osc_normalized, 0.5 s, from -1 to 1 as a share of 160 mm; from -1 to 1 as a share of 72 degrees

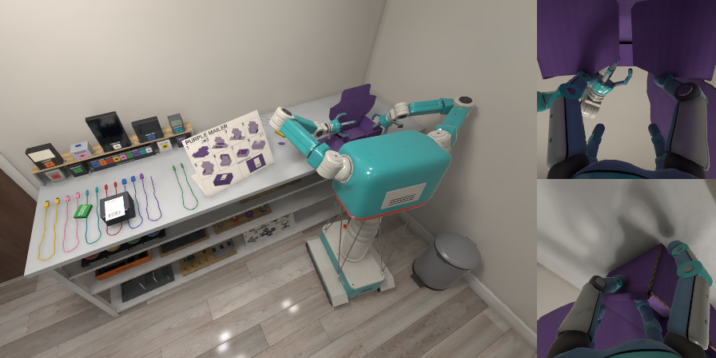R 450 -254 61, 55 8 -83, -15 99 -1, 15, tips 0 -10 123, 73 0 121, 0 18 125, -54 0 118. L 451 -41 116, 14 -98 -13, 68 19 -70, 100, tips 0 55 123, 57 0 124, 0 -58 123, -58 0 124. Base. Camera -615 736 973, 66 -19 -73, -28 -96 0

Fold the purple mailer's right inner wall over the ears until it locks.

[-0.001, 0.001, 0.003, -0.009, 0.001, 0.015, 0.99, 0.000, 0.000, 0.000, 0.000, 0.000, 0.000, 0.000, 0.007, 0.002, 0.000, 0.000, 0.000, -0.003, 0.000, -0.026, -0.003, 0.011, 0.001, -0.59, 0.000, 0.000, 0.000, 0.000, 0.000, 0.000, 0.000, 0.000, 0.000, 0.000, 0.000, 0.000, 0.000, 0.000, 0.000]
